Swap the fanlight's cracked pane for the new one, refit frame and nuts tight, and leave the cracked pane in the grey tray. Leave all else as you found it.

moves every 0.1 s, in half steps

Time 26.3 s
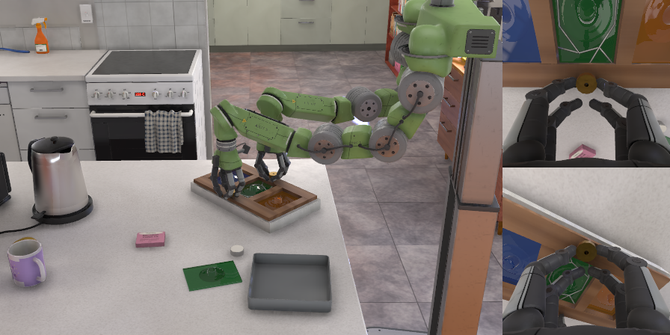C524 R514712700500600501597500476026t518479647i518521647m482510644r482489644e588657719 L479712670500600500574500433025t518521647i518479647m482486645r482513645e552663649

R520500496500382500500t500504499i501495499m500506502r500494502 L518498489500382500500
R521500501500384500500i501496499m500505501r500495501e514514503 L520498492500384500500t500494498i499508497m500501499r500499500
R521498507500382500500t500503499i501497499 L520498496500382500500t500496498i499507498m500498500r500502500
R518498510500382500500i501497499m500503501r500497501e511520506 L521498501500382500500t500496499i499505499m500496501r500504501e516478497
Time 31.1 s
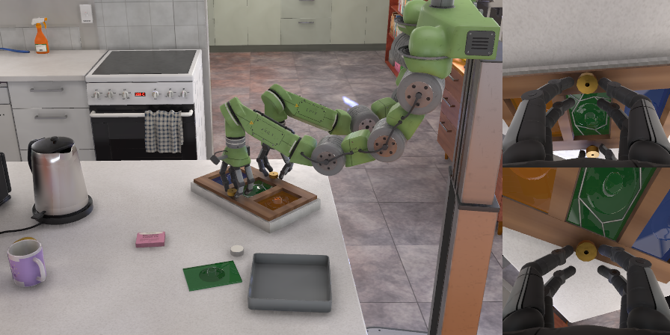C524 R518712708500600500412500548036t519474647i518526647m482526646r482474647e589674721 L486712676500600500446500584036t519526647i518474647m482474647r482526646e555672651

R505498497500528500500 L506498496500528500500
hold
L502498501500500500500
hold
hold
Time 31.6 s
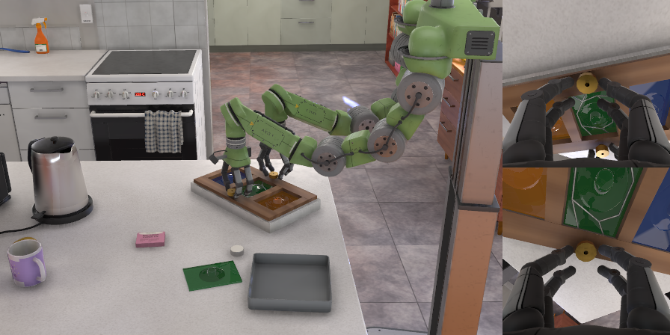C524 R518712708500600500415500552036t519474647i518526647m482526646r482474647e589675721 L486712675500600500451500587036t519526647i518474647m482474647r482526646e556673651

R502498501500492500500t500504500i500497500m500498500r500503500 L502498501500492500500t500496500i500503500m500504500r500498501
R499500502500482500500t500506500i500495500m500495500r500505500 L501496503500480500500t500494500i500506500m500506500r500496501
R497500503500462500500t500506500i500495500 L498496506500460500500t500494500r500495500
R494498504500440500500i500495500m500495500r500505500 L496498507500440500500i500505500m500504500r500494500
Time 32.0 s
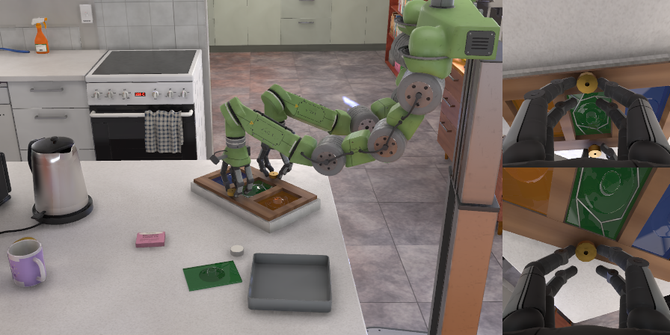C524 R517712708500600500410500544029t519478647i518523647m482523646r482477647e589674721 L486711676500600500442500582029t519522647i518477647m482478647r482524647e555672651

R489498503500414500500t500504499i500496499m500497499r500504499 L491498508499416502500t500494497i500507497m500508497r500492497
R485498501500394500500t500512495i500484494m500486495r500514495 L489498509500394500500t500487494i500517493m500516493r500483493
R484498497500384500500t500519491i500474488m500476489r500524489 L487498506500384500500t500484493i500521491m500519491r500481491
R485498495500382500500 L484496503500382500500t500483494i500522491m500516493r500484493
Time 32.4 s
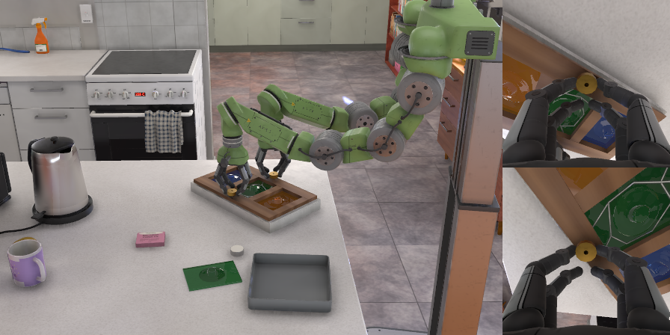C524 R514712708501600500404501472023t519481646i518520646m482510642r482491642e587670721 L483712678500600500402500521024t519520646i518480646m482493641r482508641e554668652

R486496491499382502500t500518493i500476490m500488495r500512495e491472497 L485496499500382500500t500481492i500525488m500512494r500488494e491486503
R489496488499382502500t499516495i500479493m500495499r500505499 L487496496499382502500t500480493i500526489m500511496r500489496
R492496485499384502500t499515495i500481493m500497499r500503499 L488496492500382500500t500482493i500524490m500508497r500492497
R495496484500384500500t499513496i500483494m500499500r500501500 L489496488500382500500t500484494i500521492m500506498r500494498
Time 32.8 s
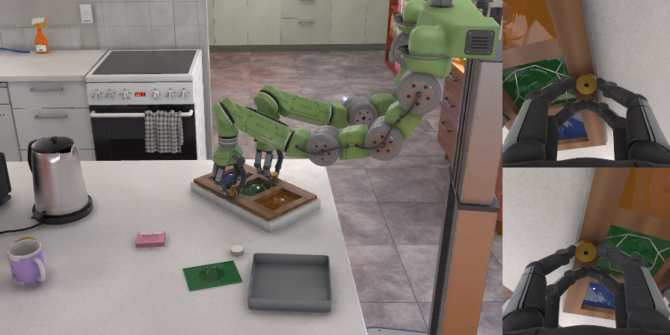C524 R511712706500600500457500410023t518480647i518520646m482507641r482494642e586665720 L480712677500600500419500442023t519520646i518481646m482495641r482506641e551665652

R497496482500382500500t500510496i500488496m500502501r500498501 L492496485500382500500t500487496i500516495m500502500r500498500
R502496482500382500500t500508497i500491497m500505502r500495502 L495496484500382500500t500490497i500512496m500498501r500502501
R506498483500382500500t500507498i500493498m500507503r500493503 L499496483500382500500t500493498i500509497m500495502r500505502
R510498482500382500500t500505499i500494499m500507503r500493503 L502496482500382500500t500494498i500507498m500494502r500507502
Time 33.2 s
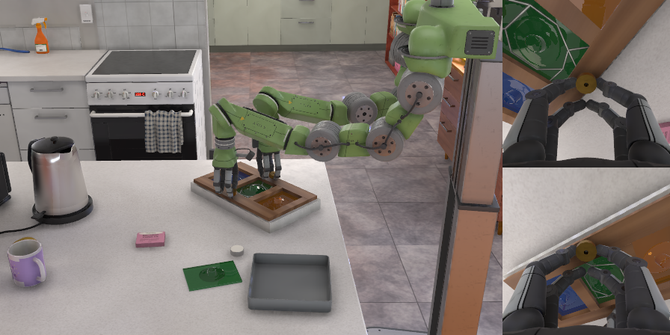C524 R511712702500600501538500408024t519480647i518521646m482511643r482490643e586662719 L478711674500600500489500401024t518520647i518480646m482493642r482508642e551661650

R513498485500382500500t500504499i500495499m500506502r500494502 L506498483500382500500t500495499i500506499m500493503r500507503
R517498487500382500500i500496499m500505501r500495501 L510498484500382500500t500496499i500505499m500494502r500506502
R518498491500384500500t500504499 L513498485500384500500t500497499i500504499m500495502r500505502
R519498494500382500500t500503499m500503501r500497501 L515498486500382500500
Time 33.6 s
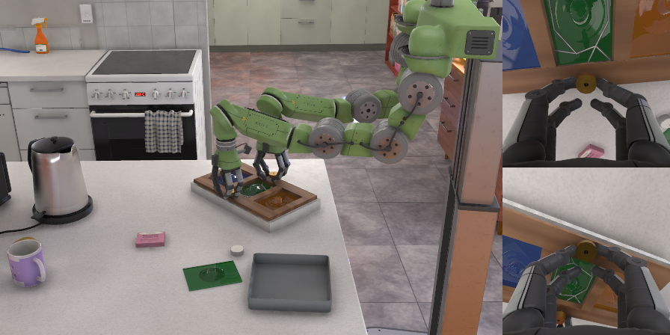C524 R514712700500600501594501466025t519480647i518522647m482517645r482484645e588659719 L479711670500600500566500425025t518520647i518479647m482485645r482516645e553658648

R522498499501382498500t500505498i500493498m500499500r500501500e512500502 L518498489500382500500t500497499i500503499m500497501r500503501e511492493
R520498503501382498500t500508498i500489497m500495499r500505499e511512504 L519498494500382500500i500504499m500499500r500501500e512494496
R519498506500384500500t500509497i500488496m500493497r500507497e511514504 L520498496500382500500t500496499i500507498m500501499r500499499e505498497
R518498510500382500500m500494498r500506498e511512506 L519498500500382500500t500494498i500509497m500504498r500496498
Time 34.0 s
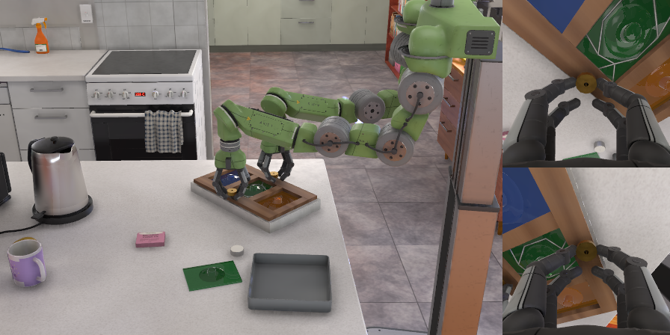C524 R517712700500600501588500547024t519481647i518521647m482514645r482487645e592660719 L482711669500600500600500499026t518520647i518479647m482484646r482517646e557657647

R515498511500382500500t500506498i500491498m500499500r500501500e508510507 L520498504500382500500t500492498i500511497m500506498r500494498e506496500
R512498515501382498500t500505498i500493498m500503501r500497501 L519498506500382500500t500490497i500512496m500507498r500493498
R509498518501382498500t500504499i500494499m500505502r500495502e504506506 L518498510500382500500i500513495m500506498r500494498
R506498519500382500500t500503499i500495498m500505501r500495501e502510507 L515498513500382500500t500492497i499510497m500502500r500498500e503492503
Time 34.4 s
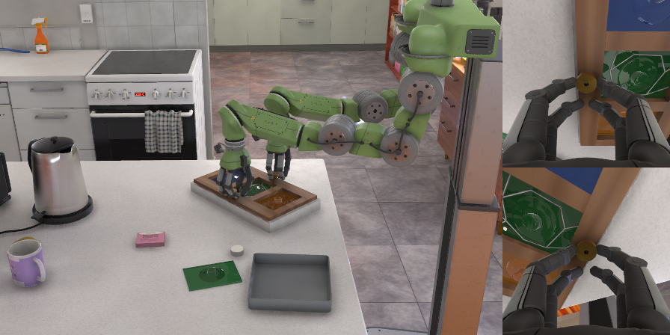C524 R520712703500600501524499597025t519480647i518521647m482514645r482487645e594661720 L486711670500600500568500574024t518520647i518479646m482490643r482511643e559655647

R503498518500382500500i500496499m500504501r500496501e500502506 L509498516500382500500t500494498i499508498m500497501r500503501e501500504
R499498516500390500500e496498505 L508498515500390500500t500495498i499506498m500495502r500505502
R499500510500428500500t500505498i500494498m500500501r500501500e495502503 L505498510500428500500t500496499i499505499m500494502r500506502
R501500504500470500500t500508498i500490497m500495499r500505499 Li499504499m500495502r500505502
